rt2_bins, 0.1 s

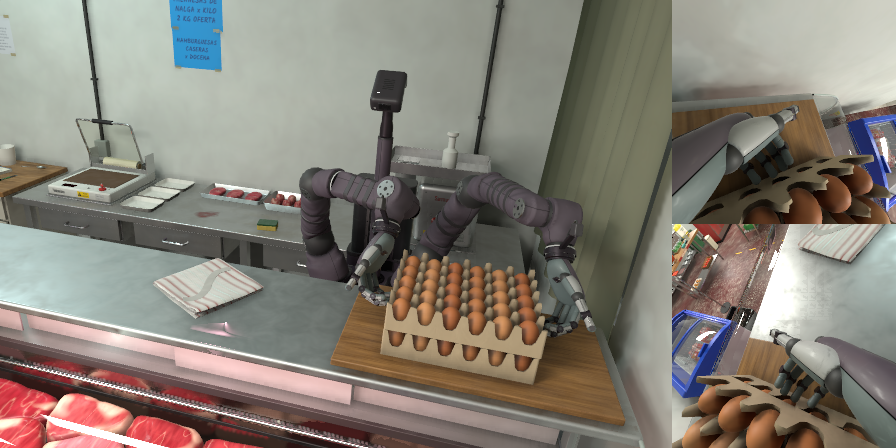R 696 146 84, 68 56 -48, 19 -76 -62, 0, tips 74 102 96, 22 56 134, 6 56 142, -11 52 134, -30 48 115. L 697 461 84, 69 -52 -51, -16 -80 58, 0, tips 75 -100 96, 22 -54 133, 5 -56 142, -12 -53 135, -29 -47 115. Camera 1664 246 669, -89 -21 -40, -25 97 5

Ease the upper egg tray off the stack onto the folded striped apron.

0 128 131 128 128 128 128 255 128 128 128 128 128 128 128 128 128 128 128 128 128 128 128 128 125 128 128 128 128 255 128 128 128 128 128 128 128 128 128 128 128 128 128 128 128
